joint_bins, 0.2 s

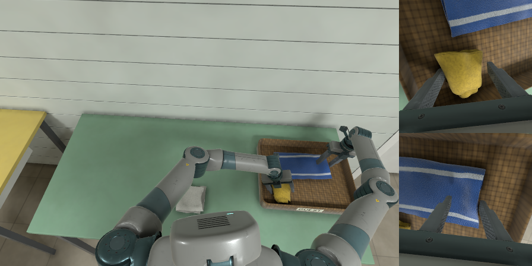R joints 66 47 -73 41 92 -78 -10, 686 -550 64, 0 21 -98, 0 -98 -21, 60. L joints 69 -15 -102 65 77 -53 83, 520 -321 43, 0 -38 -92, 1 -92 38, 92. Torso joints 813. Base. Camera -15 9 1228, 58 8 -81, 11 -99 -2

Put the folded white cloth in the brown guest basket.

142 148 117 172 121 121 158 120 137 135 130 144 130 124 136 184 128 128 128 128
